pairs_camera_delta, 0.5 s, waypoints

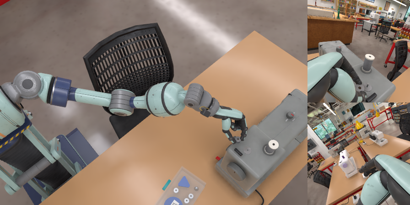R -502 162 648, 89 1 46, 21 88 -42, 96, tips 15 -12 123, 21 106 124, 4 106 125, -13 107 122. L 288 124 971, 29 91 30, -94 33 -6, 6, tips 16 -32 124, 16 -61 125, 7 -45 65, -10 -43 57. Camera 1265, -8 -47 -88

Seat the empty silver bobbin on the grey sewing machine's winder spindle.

R: position x=+0 y=+0 z=+0 | L: position x=+33 y=+23 z=-9 rotation rx=+0.0 ry=+0.0 rz=+0.0 grip=-6 thumb thumb_x=+0 thumb_y=-8 thumb_z=-2 index index_x=+1 index_y=+8 index_z=-2 middle middle_x=+0 middle_y=+0 middle_z=+0 ring ring_x=+0 ring_y=-1 ring_z=-1
